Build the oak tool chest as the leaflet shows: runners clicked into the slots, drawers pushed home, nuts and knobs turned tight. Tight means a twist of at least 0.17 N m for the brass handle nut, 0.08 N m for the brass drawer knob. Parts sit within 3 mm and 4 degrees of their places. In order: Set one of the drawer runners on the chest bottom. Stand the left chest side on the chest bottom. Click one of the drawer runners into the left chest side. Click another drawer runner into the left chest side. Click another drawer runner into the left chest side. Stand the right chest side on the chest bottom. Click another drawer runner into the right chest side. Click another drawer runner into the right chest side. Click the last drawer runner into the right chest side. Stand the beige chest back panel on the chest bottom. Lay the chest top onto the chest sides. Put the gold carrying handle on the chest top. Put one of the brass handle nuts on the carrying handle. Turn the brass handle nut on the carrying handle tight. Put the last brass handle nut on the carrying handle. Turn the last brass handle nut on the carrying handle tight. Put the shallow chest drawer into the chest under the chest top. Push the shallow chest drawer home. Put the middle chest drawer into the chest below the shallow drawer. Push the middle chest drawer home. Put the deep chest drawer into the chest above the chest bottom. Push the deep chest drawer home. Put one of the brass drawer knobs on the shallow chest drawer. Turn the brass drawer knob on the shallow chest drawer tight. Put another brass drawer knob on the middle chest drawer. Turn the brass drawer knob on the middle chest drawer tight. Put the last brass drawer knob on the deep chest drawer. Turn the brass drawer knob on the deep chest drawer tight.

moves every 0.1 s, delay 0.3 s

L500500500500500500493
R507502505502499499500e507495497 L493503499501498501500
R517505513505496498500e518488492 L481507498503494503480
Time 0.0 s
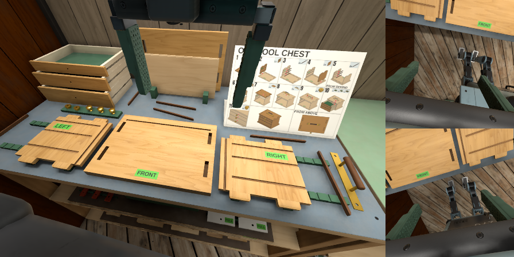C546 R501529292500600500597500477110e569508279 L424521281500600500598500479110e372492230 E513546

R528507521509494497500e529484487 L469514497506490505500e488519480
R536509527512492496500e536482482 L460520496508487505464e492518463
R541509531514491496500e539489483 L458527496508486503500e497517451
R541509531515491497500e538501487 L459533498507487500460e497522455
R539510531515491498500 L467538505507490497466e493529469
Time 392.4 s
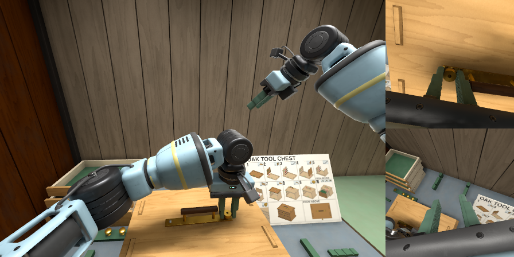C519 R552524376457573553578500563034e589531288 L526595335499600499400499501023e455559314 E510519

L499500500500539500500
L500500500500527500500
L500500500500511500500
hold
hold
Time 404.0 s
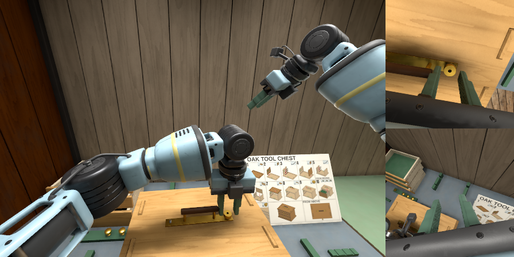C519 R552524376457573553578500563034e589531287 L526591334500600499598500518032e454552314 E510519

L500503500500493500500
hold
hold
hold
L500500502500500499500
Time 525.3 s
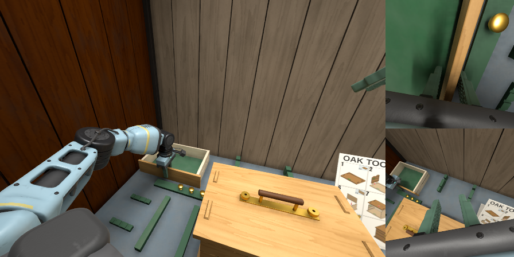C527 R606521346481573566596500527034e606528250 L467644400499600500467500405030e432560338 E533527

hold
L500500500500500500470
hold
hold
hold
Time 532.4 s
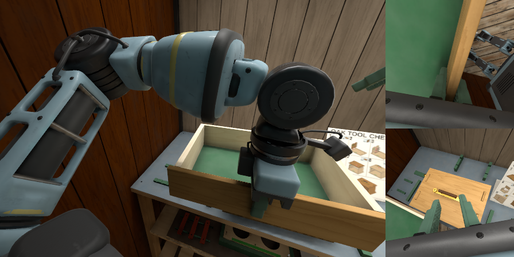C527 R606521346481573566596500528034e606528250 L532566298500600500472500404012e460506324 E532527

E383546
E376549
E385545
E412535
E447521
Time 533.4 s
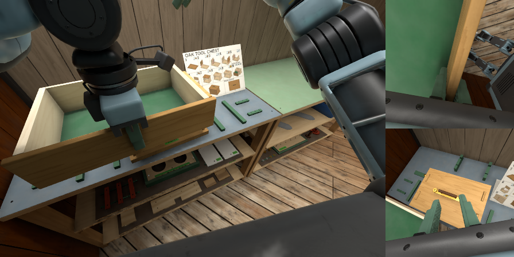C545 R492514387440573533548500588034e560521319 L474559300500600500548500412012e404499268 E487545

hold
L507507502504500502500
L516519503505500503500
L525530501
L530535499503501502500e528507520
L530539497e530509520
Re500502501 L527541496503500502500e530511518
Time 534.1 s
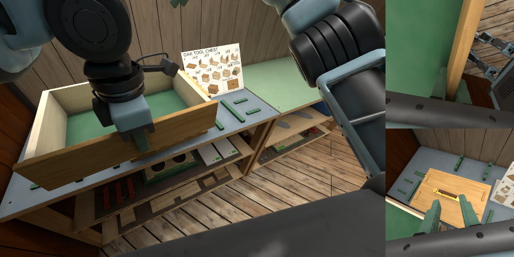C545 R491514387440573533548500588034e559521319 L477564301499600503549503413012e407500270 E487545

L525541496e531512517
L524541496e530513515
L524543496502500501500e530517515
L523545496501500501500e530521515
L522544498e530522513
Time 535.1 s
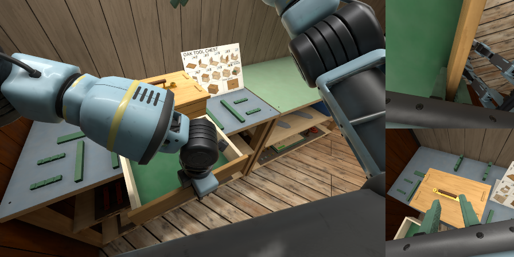C545 R491514387440573533548500588034e559521319 L505612298498600503548503413012e438521290 E487545

L494516527e499513501
L488504525502500501500e494503500
L491497516e496497500
L496497506e500496500
Le502495499
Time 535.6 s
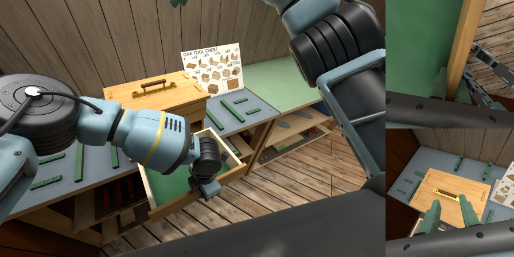C545 R491514387440573533548500588034e559521319 L509632306499600500548500412012e444537293 E487545

Le502494499
Le503496500
Le503496500
Le503495499
Le503495499
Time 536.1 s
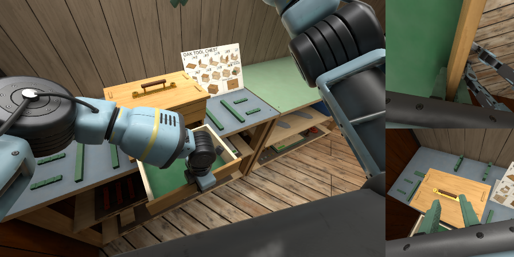C545 R491514387440573533548500588034e559521319 L506632310499600500548500412012e443538293 E487545

L498498503503500501500e501496500
L494499508503499501500e498496500
L491498512503499501500e496496500
L492497513e497497499
L495498509e499498500
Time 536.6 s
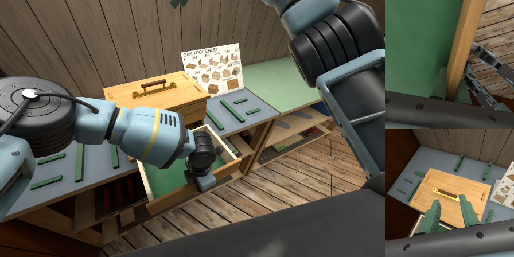C545 R491514387440573533548500588034e559522319 L506632310499600500548500412012e442538293 E487545

L498497505e502496500
Le503496500
Le503495499
Le503496499
Le503496500
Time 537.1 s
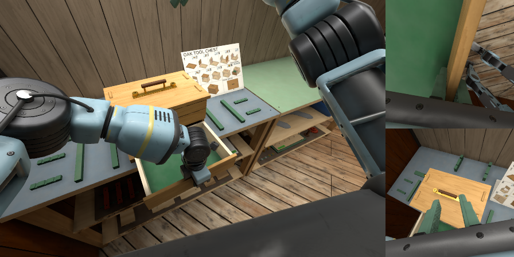C545 R491514386440573533548500588034e559522319 L503632315500600500549500413012e440538293 E487545

Le502496500
Le502496500
Le503495499
Le503495500
L499497502503500501500e503495500
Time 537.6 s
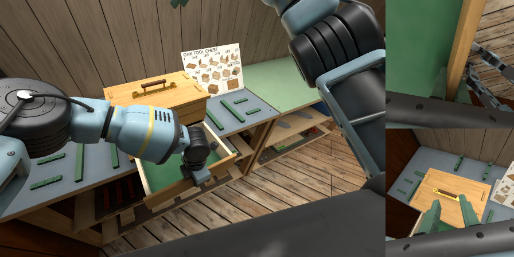C545 R491514387440573533548500588034e559522319 L503632315500600500549500413012e440538293 E487545

L498498503e502497500
L497496506e501496499
L497498505e502498500
L497498506e502498500
L497498506503500502500e502497500
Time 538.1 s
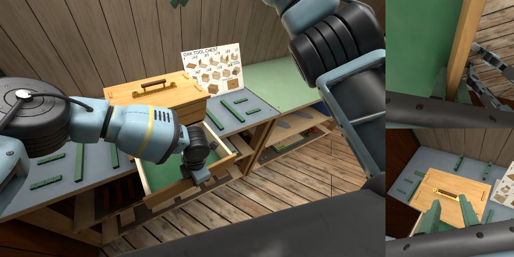C545 R491514386440573533548500588034e559521319 L502632316500600501548501413012e440538293 E487545

L497496506e502496500
L498497505e501497500
L498497506e501497500
L497497506e501497500
L497498506502500501500e501497500
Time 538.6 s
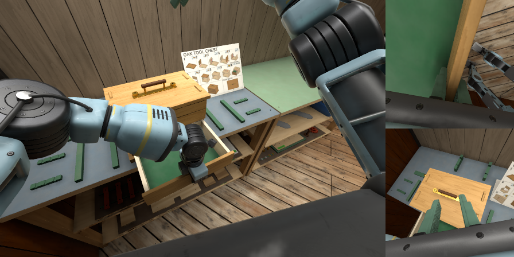C545 R491514387440573533548500588034e559522319 L501633318499600501548502412012e439539293 E487545

L498497505e501497500
Le502496500
Le502496500
Le502496499
Le503497500
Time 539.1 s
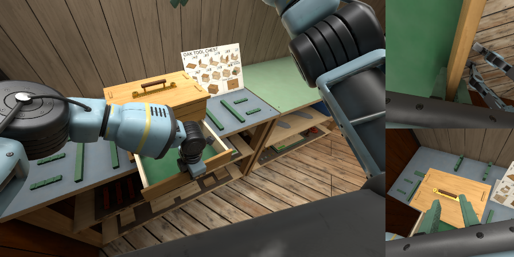C545 R491514386440573533548500588034e559521319 L499632321499600501548501412012e439540293 E487545

Le503495500
Le503496500
Le502495500
Le502496500
L497498505
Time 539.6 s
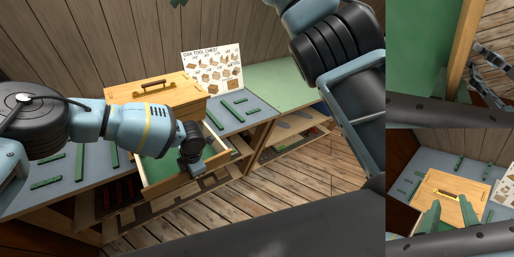C545 R491514387440573533548500588034e559522319 L499632321499600501548501412012e439540293 E487545

L493497514
L489498522
L486497528
L484497532
L484497534
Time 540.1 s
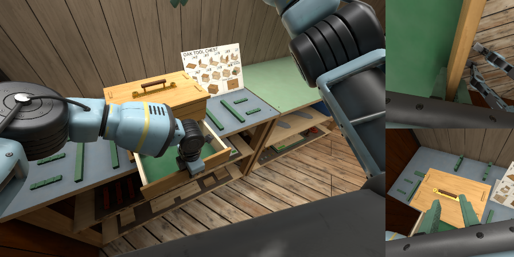C545 R491514386440573533548500588034e559521319 L498632324499600501548501412012e438540293 E487545

L484498534
L484497534
L486497530
L488497524
L493498516
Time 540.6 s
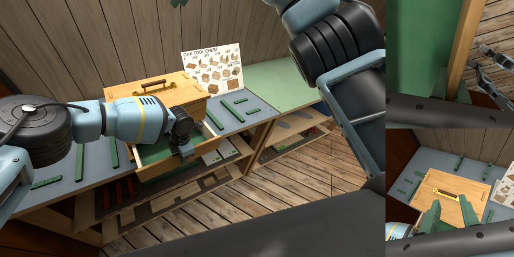C545 R491514387440573533548500588034e559521319 L489632340499600500548501412012e436546293 E487545

L497497508
hold
hold
hold
L500500501501501500510
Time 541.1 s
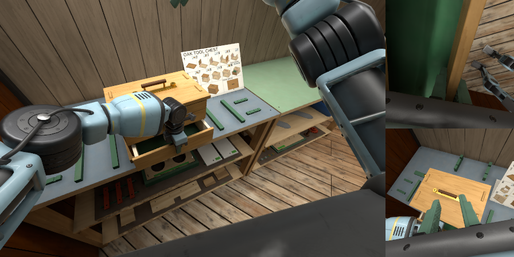C545 R491514386440573533548500588034e559521319 L484632350499600500549501413012e439550293 E487545

hold
hold
hold
hold
L500500500
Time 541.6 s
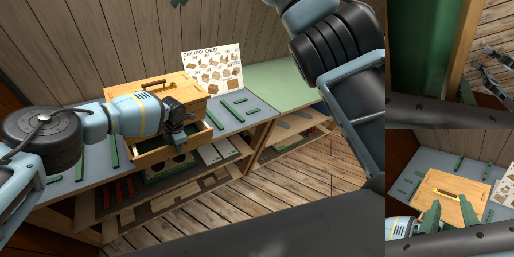C545 R491514387440573533548500588034e559521319 L484632350500600501548501412022e439551294 E487545

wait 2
L500489500
L500477500500499500500
L500466499e495477500
L500463497500499501492e495473499
L502472494506500503500
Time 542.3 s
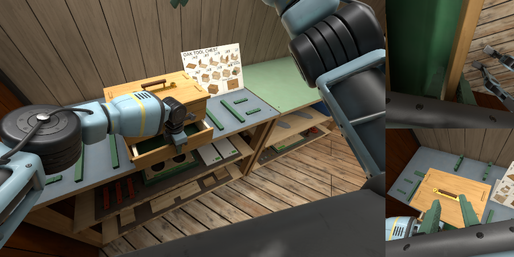C545 R491514387440573533548500588034e559522319 L484630350499600501548502412022e438550293 E487545

L505486490511500506493
L506493489515500508500
L506496489516501508495
L504500491516501508500e511478497
R500500500 L502504494516500508500
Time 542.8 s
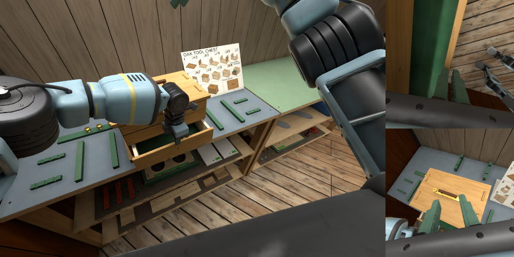C545 R491514387440573533548500588034e559522319 L485616348494599510549512413005e435536293 E487545

L501508497515500508500e515497500
L500510500515500508500e512507502
L499512502516500508500e511514503
L498512504515500508500e510519503
L497507509512500506500e504519503
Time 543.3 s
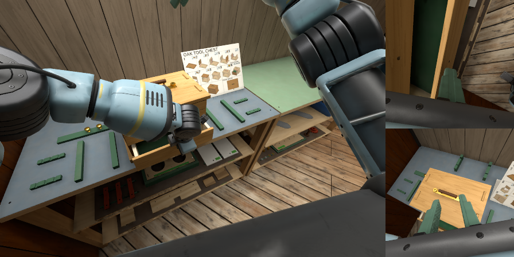C545 R491514386440573533548500588034e559521319 L487616344479590539543544421000e440527292 E487545

L493505514508500503500e496519503
L490504519e489519502
L488499523e487516501
L487500525
L487500524
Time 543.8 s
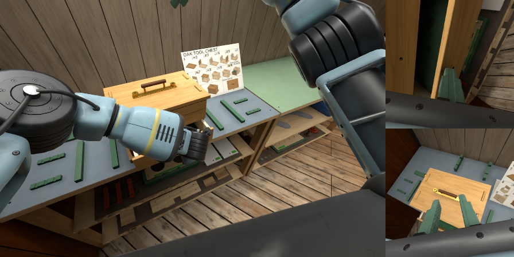C545 R491514387440573533548500588034e559522319 L485622348469575559536566434000e443536293 E487545

L490500520
L492500516
L496500509
hold
hold
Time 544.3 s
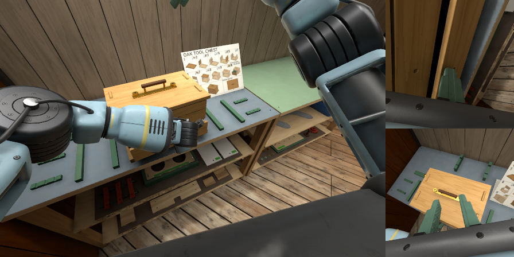C545 R491514387440573533548500588034e559522319 L479622359469575559536567435000e438542294 E487545

L500500501
L499500503
L498500505
L497500507
L497500506
L498500506
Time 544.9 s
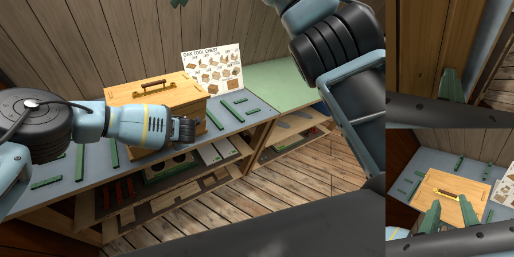C545 R491514387440573533548500588034e559522319 L477622362469575559536567435000e438543294 E487545

L498500506
L497500508501500501500
L500501501500500500500
hold
hold
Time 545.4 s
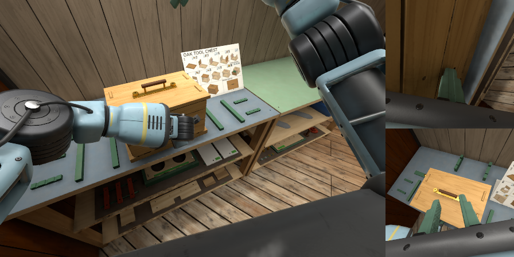C545 R491514387440573533548500588034e559522320 L476622364469575558536566435000e438543294 E487545

hold
hold
hold
L504490494501500500500
L507478485500499500513
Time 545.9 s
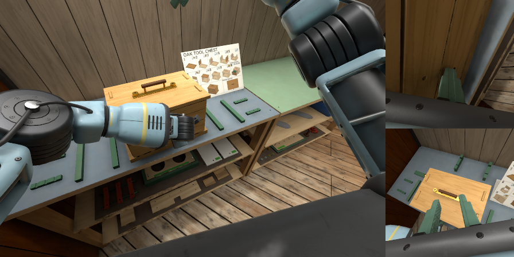C545 R491514387440573533548500588034e559522319 L476622364469575558536566435000e438543294 E487545

L506465478498496498500
L500458475495492496519e487469495
L490454477494490495500e481467493
L482455481495491495510e476469491
L474457484495491496500e471472488
